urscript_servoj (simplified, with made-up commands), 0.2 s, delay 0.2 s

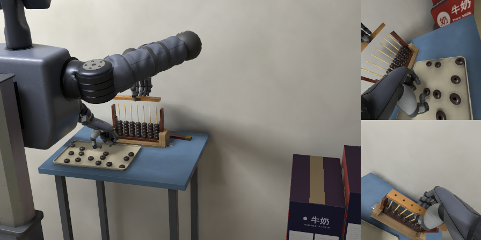R joints 101 36 -113 104 -123 55 -99, 591 -108 1054, 1 8 -100, 100 7 1, 20, tips 15 31 123, 21 65 125, 4 66 124, -13 66 121, -28 64 109. L joints 65 26 -102 107 31 -50 55, 437 -31 885, 0 0 -100, -69 73 0, 15, tips 18 -26 106, 17 -68 108, 7 -43 74, -10 -40 66, -21 -39 59. Torso joints 796. Camera -1049 -842 1707, 87 29 -39, 31 -95 -2
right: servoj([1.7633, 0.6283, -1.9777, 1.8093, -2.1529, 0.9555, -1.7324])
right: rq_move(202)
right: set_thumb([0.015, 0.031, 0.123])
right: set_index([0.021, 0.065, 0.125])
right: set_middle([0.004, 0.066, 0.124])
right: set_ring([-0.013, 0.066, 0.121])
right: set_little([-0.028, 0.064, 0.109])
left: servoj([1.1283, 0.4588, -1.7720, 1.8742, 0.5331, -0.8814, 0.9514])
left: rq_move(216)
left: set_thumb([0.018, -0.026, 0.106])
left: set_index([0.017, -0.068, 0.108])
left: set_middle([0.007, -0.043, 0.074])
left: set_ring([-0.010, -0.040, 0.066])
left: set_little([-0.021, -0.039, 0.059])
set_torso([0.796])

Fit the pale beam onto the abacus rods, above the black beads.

right: servoj([1.7171, 0.6126, -1.9936, 1.7933, -2.2133, 0.9444, -1.7040])
right: rq_move(242)
right: set_thumb([0.015, 0.041, 0.120])
right: set_index([0.020, 0.058, 0.123])
right: set_middle([0.004, 0.064, 0.124])
right: set_ring([-0.013, 0.064, 0.121])
left: rq_move(215)
left: set_thumb([0.018, -0.026, 0.107])
left: set_index([0.018, -0.068, 0.108])
